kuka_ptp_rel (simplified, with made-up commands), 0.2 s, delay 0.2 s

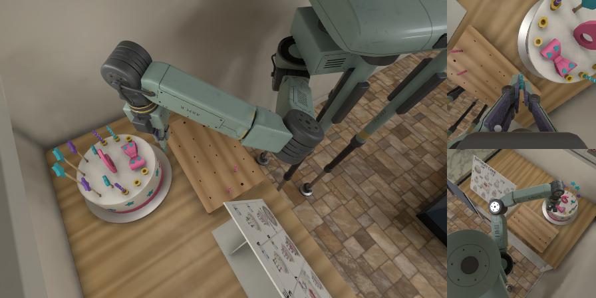R joints -74 110 68 91 67 110 87, 665 197 1055, -1 -1 -100, 92 -39 0, 7. Torso joints 610. Base. Camera 553 539 1591, -9 -46 -88, -99 16 1

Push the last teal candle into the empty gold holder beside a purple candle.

PTP_REL {A1 4.04, A2 0.58, A3 2.49, A4 -9.62, A5 2.92, A6 0.70, A7 6.04}
GRIP(0.0)
